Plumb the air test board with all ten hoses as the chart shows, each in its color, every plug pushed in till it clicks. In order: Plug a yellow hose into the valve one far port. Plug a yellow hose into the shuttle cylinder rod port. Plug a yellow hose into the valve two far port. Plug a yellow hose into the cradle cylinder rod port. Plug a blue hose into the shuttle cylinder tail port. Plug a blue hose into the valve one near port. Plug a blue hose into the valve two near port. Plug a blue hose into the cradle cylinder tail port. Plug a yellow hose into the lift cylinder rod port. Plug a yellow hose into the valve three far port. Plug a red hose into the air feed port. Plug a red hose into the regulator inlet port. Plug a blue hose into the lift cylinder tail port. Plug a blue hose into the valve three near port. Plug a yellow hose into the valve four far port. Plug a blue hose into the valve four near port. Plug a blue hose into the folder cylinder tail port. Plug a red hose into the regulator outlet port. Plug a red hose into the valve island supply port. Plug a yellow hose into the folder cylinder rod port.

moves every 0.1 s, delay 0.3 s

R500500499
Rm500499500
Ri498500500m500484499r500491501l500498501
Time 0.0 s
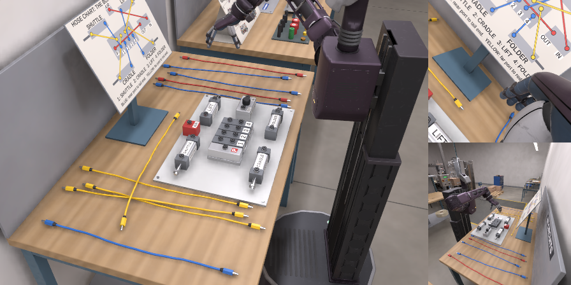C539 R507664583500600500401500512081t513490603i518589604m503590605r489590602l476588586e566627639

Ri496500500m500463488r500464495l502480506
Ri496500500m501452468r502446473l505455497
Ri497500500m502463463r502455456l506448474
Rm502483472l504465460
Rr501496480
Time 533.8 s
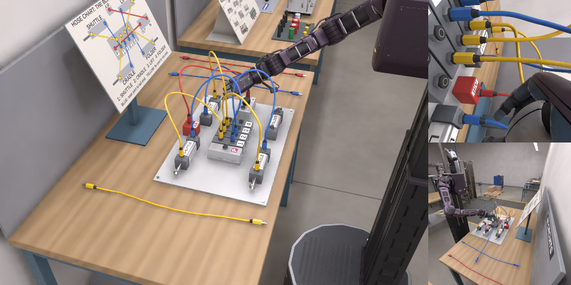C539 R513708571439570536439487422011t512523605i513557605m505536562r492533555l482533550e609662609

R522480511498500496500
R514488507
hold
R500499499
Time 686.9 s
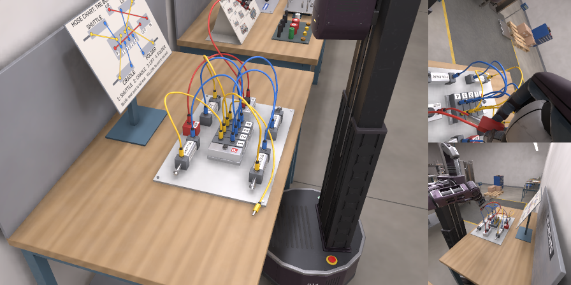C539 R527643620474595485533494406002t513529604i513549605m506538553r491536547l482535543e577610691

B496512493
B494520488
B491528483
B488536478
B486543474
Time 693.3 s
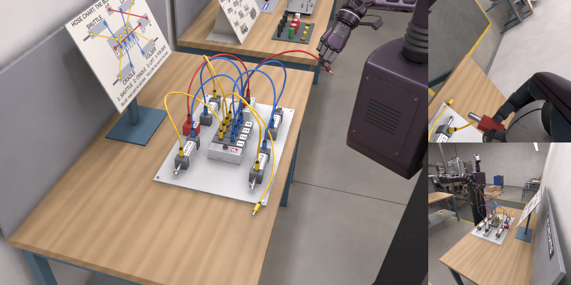C539 R577643510471595508456494411002t513529604i513549605m506538553r491536547l482535543e661610525

R458518513486499519500
R461523510483503524500
R467530504483511525500
R472535499486519521500
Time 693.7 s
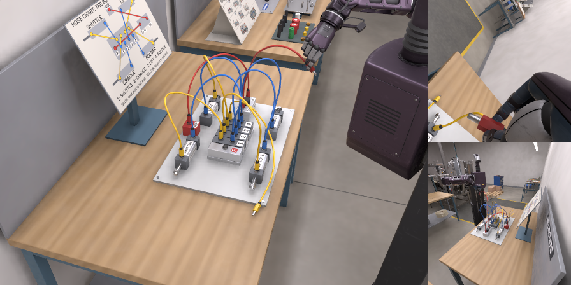C539 R562647516461592499459481411002t513529604i513549605m506538553r491536547l482535543e651615530

R478540494492526513500
R482540491499529504500
R487533491503525498500
R490523493505517495500
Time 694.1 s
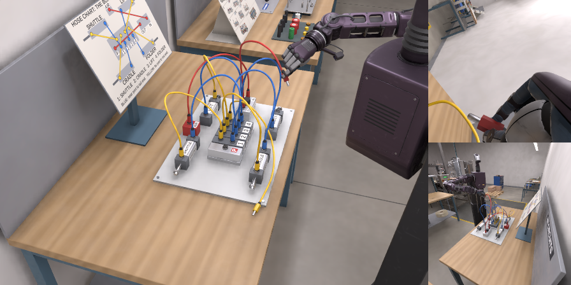C539 R548659517434574490456450425002t514529604i513549605m506538553r491536547l482535543e650627529

R491518495505513494500
R492517495505511494500
R489523495508512491500e456462516
R484535496515515486500e432468514
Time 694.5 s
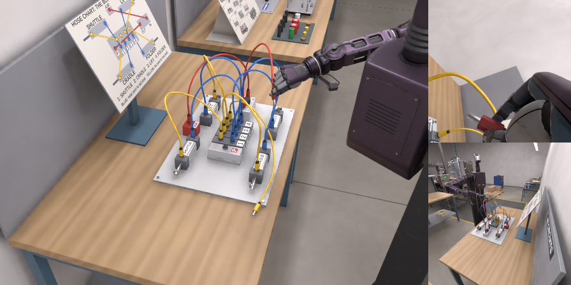C539 R543672515436576513434455440002t514529604i513549605m506538553r491536547l482535543e646624531

R479548500520515484500e426493507
R472555503521511489500e439529498
R465555505518506496500e456551491
R461550508513503502500
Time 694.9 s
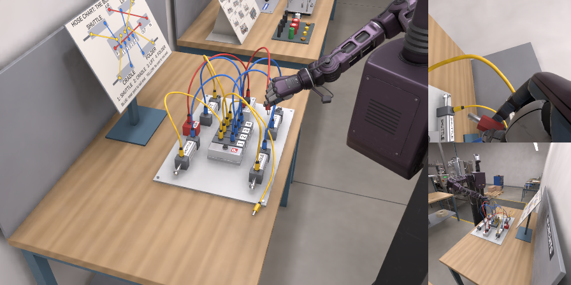C539 R538683515451580535418473449002t514529604i513549605m506538553r491536547l482535543e623614536

R460540509509501505500
R461531508506500505500
R466523507504500503500t502530485i506469482
R472516506
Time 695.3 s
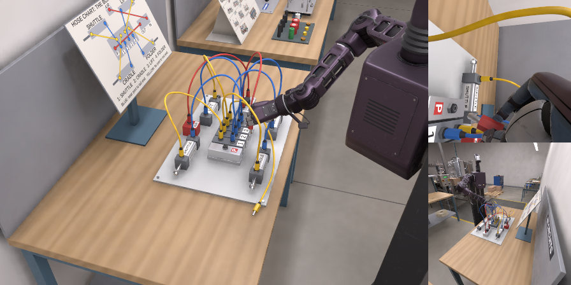C539 R524704519459572555413487452002t514529604i513549605m506538553r491536547l482535543e606634531

R482510504501500501500
R492505501
hold
hold
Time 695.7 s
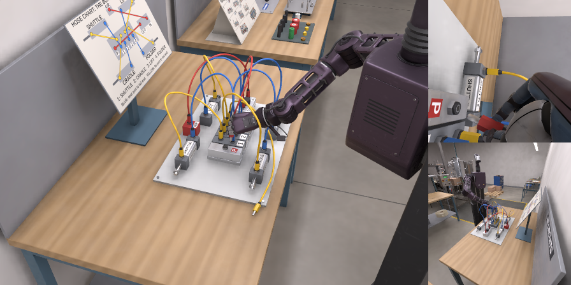C539 R511712523456568559414487451002t514529604i514549605m506538553r491536547l482535543e598642526

hold
hold
hold
R499501498
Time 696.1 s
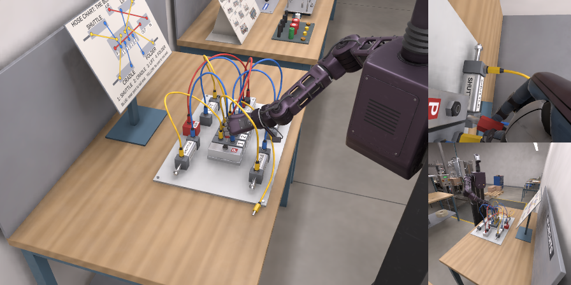C539 R510713523456567559414486451002t514529604i514549605m506538553r491536547l482535543e598642525

hold
hold
hold
hold
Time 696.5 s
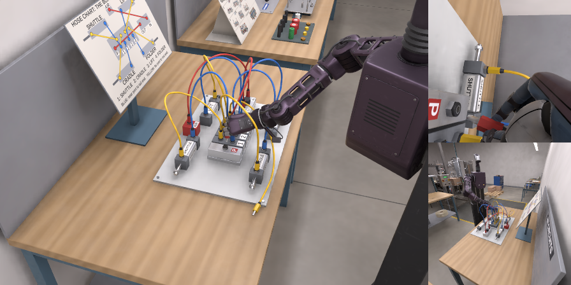C539 R510713523456567559414486451002t513529604i514549605m506538553r491536547l482535543e598643525

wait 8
R494505499500500499500e491499497
R489510499501500498500e484502493
R489508499501500498500e487503493
hold
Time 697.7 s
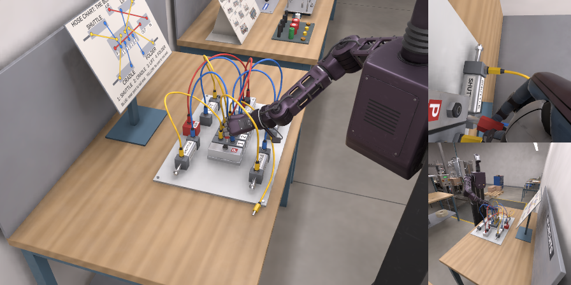C539 R510713523456567559414486451002t513529604i514549605m506538553r491536547l482535543e597643525

hold
hold
hold
hold
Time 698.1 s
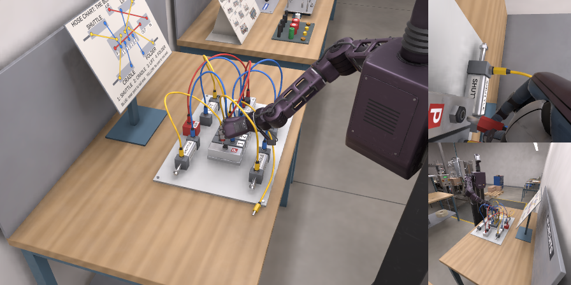C539 R507716523457568560414488451002t513529604i514549605m506538553r491536547l482535543e594643523

hold
hold
hold
R499501498
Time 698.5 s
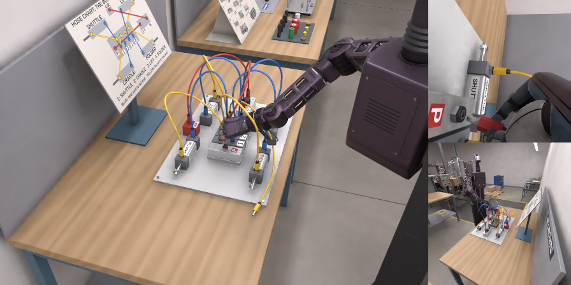C539 R507716523457568560414488451002t513529604i514549605m506538553r491536547l482535543e594643523

R498502498
R498502498
R499502498
R501504497
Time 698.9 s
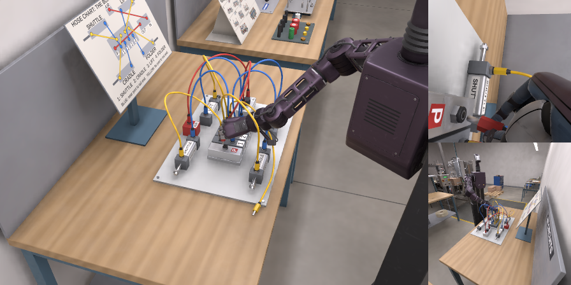C539 R507716523457568559414488451002t513529604i514549605m506538553r491536547l482535543e593644523

R502505497
R502505497
hold
R503504497
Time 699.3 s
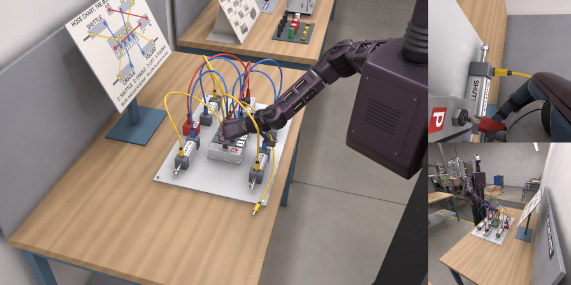C539 R506717522457567560414488451002t511529604i514549605m506538553r491536547l482535543e593645522

R505503495t507529486
R506503493
R506504493
Rt506530485
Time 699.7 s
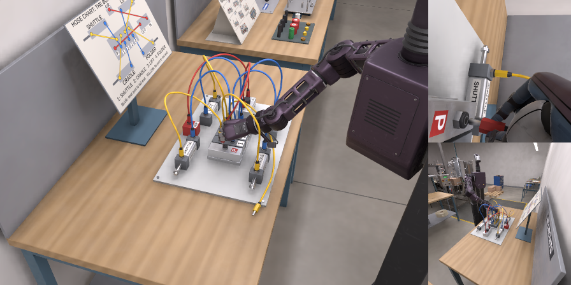C539 R507717521457567560414488451001t511530604i513549606m506538553r491536547l482535543e594645523

hold
R501503498
hold
hold
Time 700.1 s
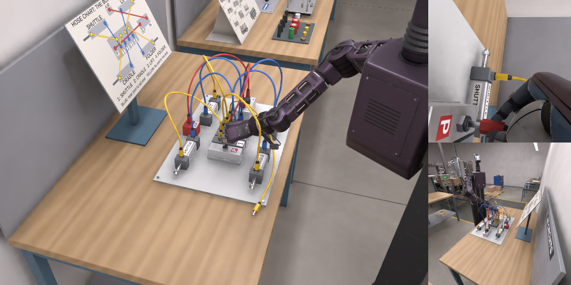C539 R508717520457567560414488451001t510530604i514549606m506538553r491536547l482535543e595645523

R499501502t506527488i506471485
R497499505t505524489i505474487
R496496507t505523491i505475489
R495495507t504522491i504477489
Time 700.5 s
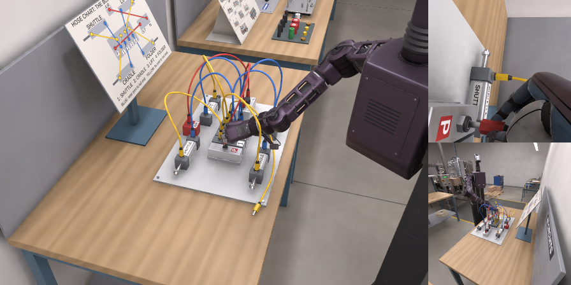C539 R508717520457567560414488451001t510530604i513549606m506538553r491536547l482535543e595645523

Rt504521492i504478490
Rt503521492
Rt503520492i503479491
Ri503480491
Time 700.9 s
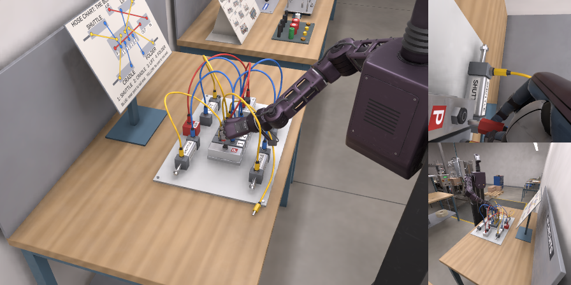C539 R507716523457568560414488451002t511529604i514549606m506538553r491536547l482535543e594644523

R500499499t503520493
Rt503519493
Ri504480492
R500499499i504481492
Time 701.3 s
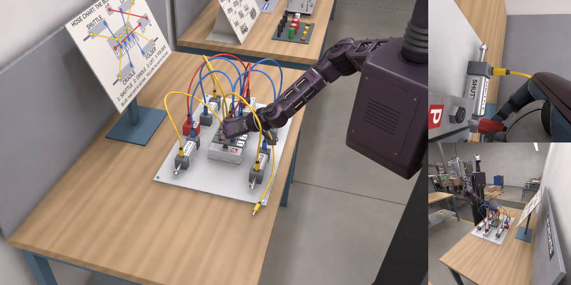C539 R507716523457568560414488451002t512528604i513549606m506538553r491536547l482535543e594644523

hold
hold
R500499499
hold
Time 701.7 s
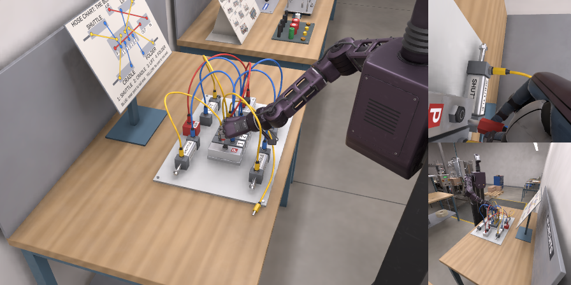C539 R507715523457568560414488451003t512528604i513549606m506538553r491536547l482535543e594644523

hold
hold
hold
hold
